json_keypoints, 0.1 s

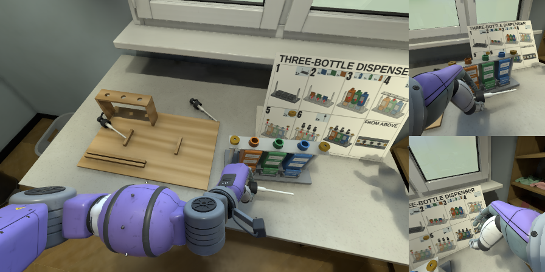R 398 -445 241, 44 45 -78, 71 -71 0, 32, tips 15 24 124, 24 71 125, 6 70 125, -10 40 66. L 335 -110 90, 11 -50 -86, -99 5 -16, 14, tips 15 -26 124, 16 -66 125, 6 -45 63, -10 -42 56. Base. Head 3 54. Camera 148 4 572, 58 3 -81, 5 -100 0
{"right": {"points": [344.7, -498.3, 334.2, 379.6, -426.4, 241.0, 416.3, -463.2, 240.8], "thumb": [14.6, 23.6, 124.4], "index": [24.0, 70.5, 125.3], "middle": [5.8, 70.4, 125.2], "ring": [-9.8, 40.3, 65.6]}, "left": {"points": [321.9, -49.6, 192.6, 318.2, -108.7, 86.8, 352.2, -110.6, 92.3], "thumb": [14.9, -26.0, 124.0], "index": [15.5, -66.2, 125.2], "middle": [6.4, -44.7, 63.3], "ring": [-9.9, -42.4, 56.4]}, "base": [0.0, 0.0, 0.000], "head": [0.051, 0.948]}

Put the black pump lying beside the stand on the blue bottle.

{"right": {"points": [344.6, -498.4, 334.1, 379.6, -426.5, 240.9, 416.1, -463.2, 240.7], "thumb": [14.5, 23.6, 124.4], "index": [24.0, 70.4, 125.2], "middle": [5.8, 69.7, 125.2], "ring": [-9.8, 40.5, 65.6]}, "left": {"points": [320.8, -61.2, 219.1, 328.5, -113.3, 110.8, 347.5, -116.9, 115.8], "thumb": [16.2, -42.1, 119.5], "index": [17.6, -50.6, 120.8], "middle": [6.5, -44.7, 63.2], "ring": [-9.9, -42.4, 56.3]}, "base": [0.0, -0.1, 0.000], "head": [0.049, 0.946]}
